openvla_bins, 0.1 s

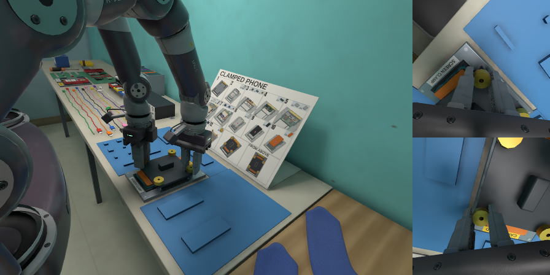R -45 88 648, -8 89 46, -91 -25 34, 24. L -192 70 662, -7 89 45, 25 -42 87, 25. Base. Camera 421, 8 -89 -46

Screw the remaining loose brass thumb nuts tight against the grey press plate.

128 127 128 126 151 140 0 128 128 128 126 148 138 0 128 128 128
